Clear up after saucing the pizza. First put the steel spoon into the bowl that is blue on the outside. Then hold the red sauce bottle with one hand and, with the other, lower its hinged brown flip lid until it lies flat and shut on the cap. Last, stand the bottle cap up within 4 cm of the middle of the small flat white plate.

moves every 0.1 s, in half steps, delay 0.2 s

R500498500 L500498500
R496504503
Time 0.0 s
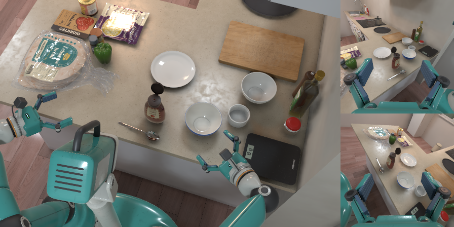C563 R538760355452538579573467560096e512737260 L426755384581520555556498417096e410738288

R490512510498498500493
R477528520494494501500
R463548533492492501491
R451560543490490502500
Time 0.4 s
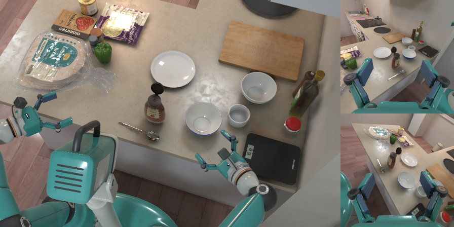C563 R536762356451539578572468561089e513737260 L426755384581520555556498417096e410738288

R443566547490488502492
R438566550490488502500
R436566550488486502493
R434564551488486500500
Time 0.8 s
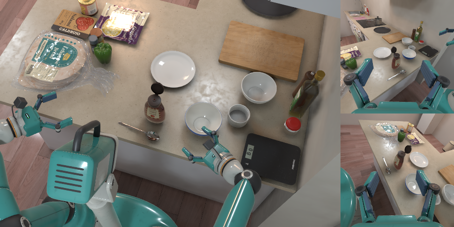C563 R525775366445544571568474569076e522737261 L426755384581520555556498417096e410738288

R434564549490488500493
R432564549490488500500
R431564547488488500492
R434566549487488498500
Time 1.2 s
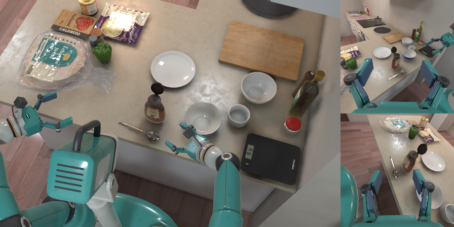C563 R511790377438549561560480577065e533736273 L426755384581520555556498417096e410738288

R436566548487490498493
R436566548487490498500
R436566550489490498493
R438568552490490500500
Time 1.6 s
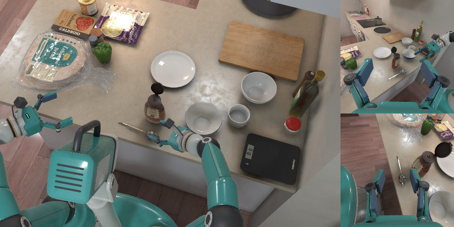C563 R496805388434556550553488584053e538736293 L426755384581520555556498417096e410738288

R441568554490492500493
R443568555490492500500
R445566557492494499494
R452564558494494501500
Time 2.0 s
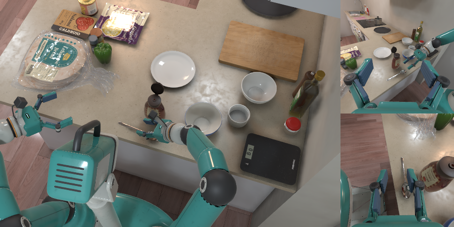C563 R483820399431560540546495588040e537740317 L426755384581520555556498417096e410738288

R457558557494494501500
R468546547
R479528532500498502500
R491512516500500502500
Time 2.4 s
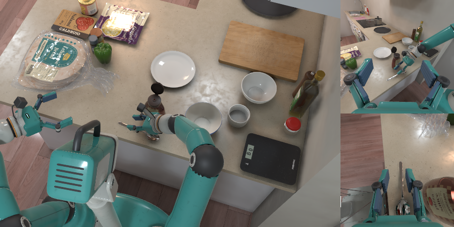C563 R473834411429562533542500591035e531749338 L426755384581520555556498417096e410738288

hold
R500498502
hold
hold
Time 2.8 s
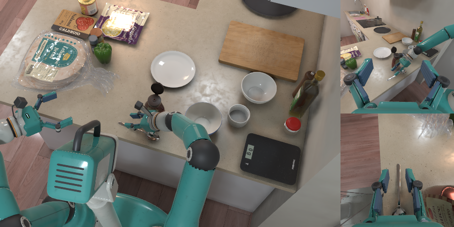C563 R471837414428562532541500591035e530753344 L426755384581520555556498417096e410738288

hold
hold
R500494498
hold
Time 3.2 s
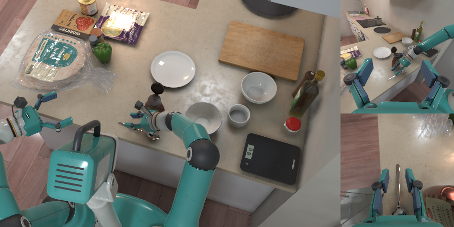C563 R471837414428562533542500591035e530753344 L426755384581520555556498417096e410738288

hold
hold
R498506500500500500497
R496518501
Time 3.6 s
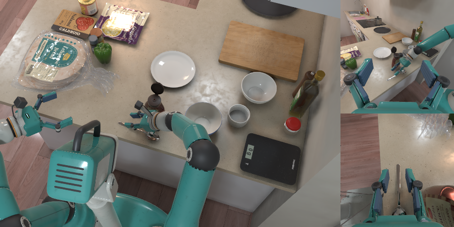C563 R471836414428562533542500591035e530752344 L426755384581520555556498417096e410738288

R494534503
R492544503500500500495
R491548504
R492544503
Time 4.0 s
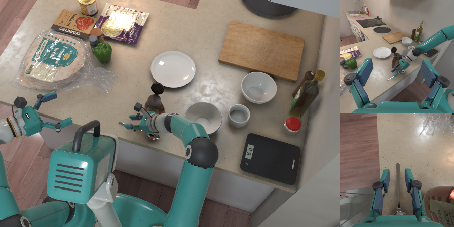C563 R470842414428562532542500591031e529755346 L426755384581520555556498417096e410738288

R496532501
R498518500
R500508500
hold
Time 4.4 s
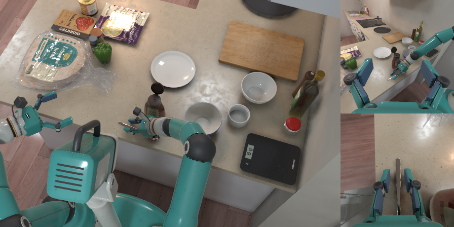C563 R468851415428562532541500591030e528760352 L426755384581520555556498417096e410738288

hold
R500496498500500500470
hold
hold
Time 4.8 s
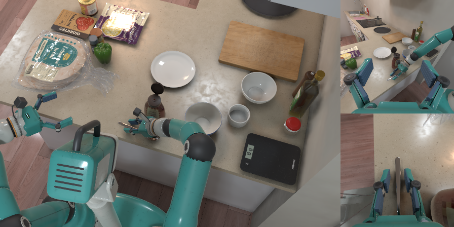C563 R468851415428562533542500591030e528761353 L426755384581520555556498417096e410738288

R500498500
hold
hold
hold
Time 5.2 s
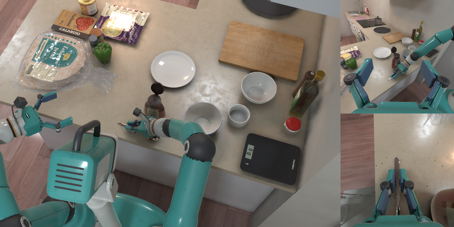C563 R468851415428562533542500591010e528761352 L426755384581520555556498417096e410738288

hold
R500488500
R504474497
R516454487
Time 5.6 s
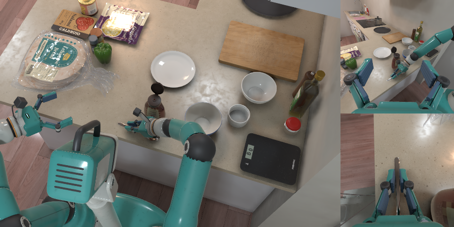C563 R468851415428562532542501591009e528761352 L426755384581520555556498417096e410738288

R532444476500500502500
R555444466501500504500
R572452458501502506500
R580454461501502508500
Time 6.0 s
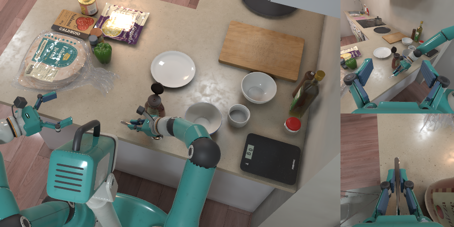C563 R473842412428561533542500591009e531755346 L426755384581520555556498417096e410738288

R581454467503504508500
R585454476503506508500
R587454486503506508500
R590454502505508507500
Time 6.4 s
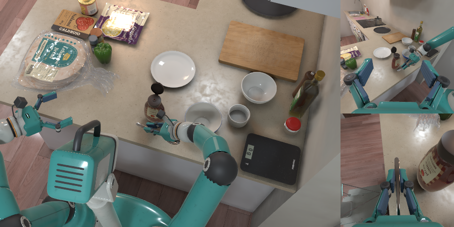C563 R491832404426556537545500589009e541749333 L426755384581520555556498417096e410738288

R588458516505510507500
R585466533506512509500
R582472550506514511500
R571482566508514511500
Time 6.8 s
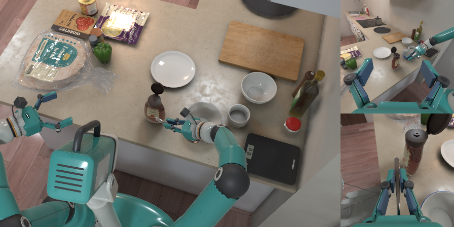C563 R510823405426550544551500586009e548748324 L426755384581520555556498417096e410738288

R559492577508516511500
R541502580508514511500
R528508574508512511500
R514508554507510507500
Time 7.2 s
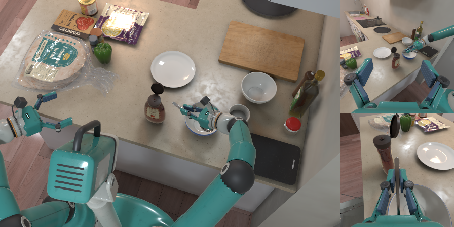C563 R524820420427542554559500581009e553754329 L426755384581520555556498417096e410738288

R506506533505508503500
R501500514502504502500
hold
R500498500
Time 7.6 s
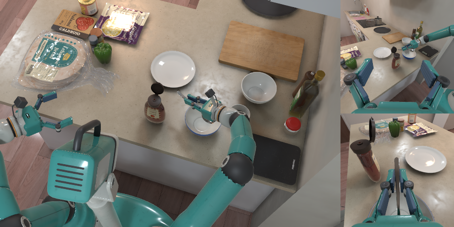C563 R527822430428536559564500577009e555761337 L426755384581520555556498417096e410738288

hold
hold
R500508498503500504500
R500522500505500507500
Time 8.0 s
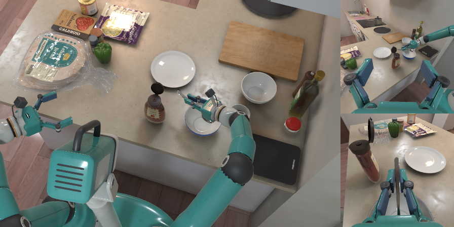C563 R527822430428536560564500577009e555761337 L426755384581520555556498417096e410738288

R500538500510500512500
R500548500513500514500
R500544500510500510500
R500530498505500505518
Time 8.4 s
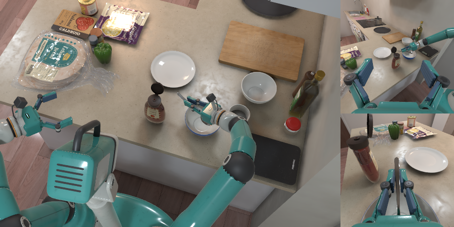C563 R527827430426529561564500577009e557765339 L426755384581520555556498417096e410738288

R498512498
hold
hold
hold
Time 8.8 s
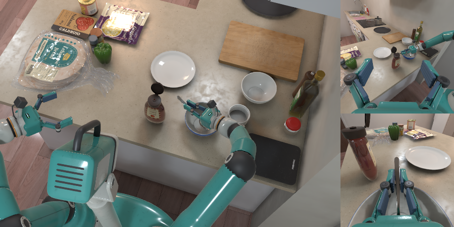C563 R527834430425522562564500577013e559772343 L426755384581520555556498417096e410738288

hold
hold
R500498498500500502500
hold
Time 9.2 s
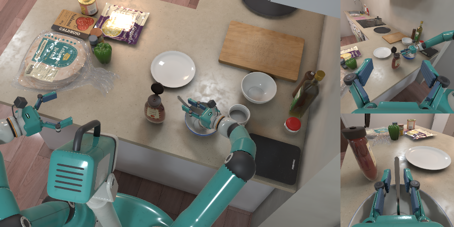C563 R527834430425523562564500577027e559771343 L426755384581520555556498417096e410738288

hold
hold
R502488498 L503506506498504502500
R504474497500500498500 L510520512497508505500
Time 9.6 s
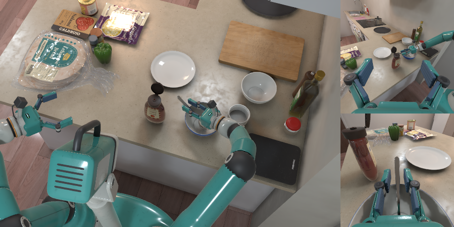C563 R527834430425522562564500577027e559772343 L426755384581520555556498417096e410738288

R500452500497498494500 L521538525495514507500
R495436507492496491493 L531554535496520511500
R480436522487492486500 L540566541494526513500
R464446539484488479486 L547574546495528515500
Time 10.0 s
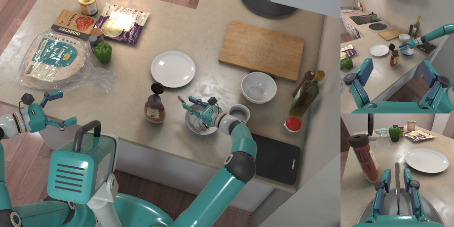C563 R527827430425525561563500577027e558768341 L430762388585525547549498413096e403737291

R454448551484486477500 L552576550497528515500
R449446554485488476489 L551574548499526514500
R443444553486490478500 L553572545498526513500
R438448550489490482492 L553572545498528511500
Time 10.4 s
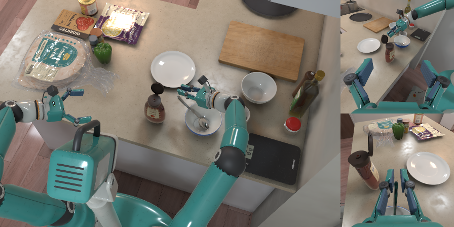C563 R520816439425543551556500583012e550763343 L440778398589535528530500405096e391735310

R439456544492490487500 L552572550497526509500
R443466535495490493500 L552572550499526506500
R457476520497494496500 L553570547499524504500
R471484509500496498500 L551570546498524500500
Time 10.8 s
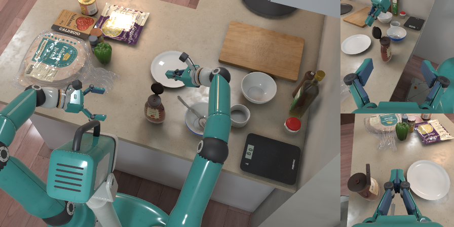C563 R507806449428556541549500587000e539767353 L451794408590542509510500400096e388737336

R486490503 L551572546500524498500
L551572548500522498500
L551572548499522496500
L551570546501522494500
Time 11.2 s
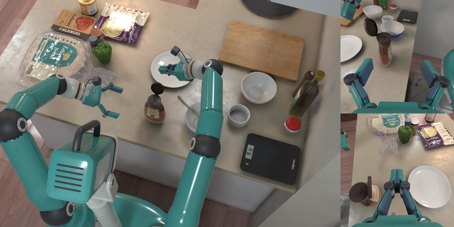C563 R501803452428558538547500588000e534770358 L463810419590543491491499400096e393745362

L546564540501520494500
L543556535501518494500
L533540524501514494500
L521524513501508496500
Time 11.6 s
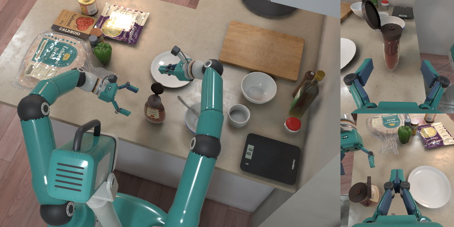C563 R502803452428557538547500588000e534770358 L474825428589540476474499403096e402760384

L507508505
L500500500500500500500
hold
hold
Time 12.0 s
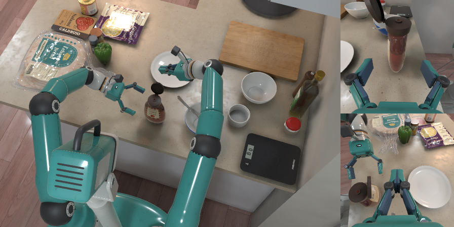C563 R502803452428557538547500588000e534770358 L478830431588537471468500405096e406769391

hold
hold
L500494498
L500492498
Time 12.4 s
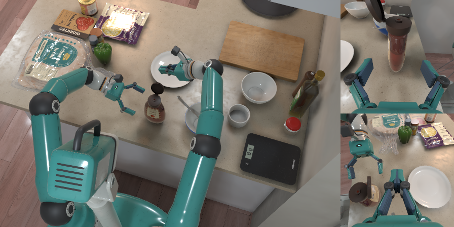C563 R502803452428557538547500588000e534770358 L477830431588538471469500405096e406769391

hold
hold
hold
R497500492 L507502495
